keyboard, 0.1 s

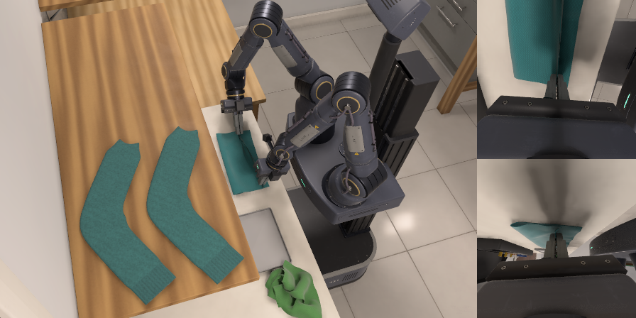R 47 1441 1133, 12 70 -71, 94 14 30, 2. L 128 1447 918, -27 96 2, 92 25 29, 2. Base. Camera 1466, 3 82 57, 100 -3 0

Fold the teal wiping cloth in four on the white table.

R> d1 r1 z18 L> w1 z18
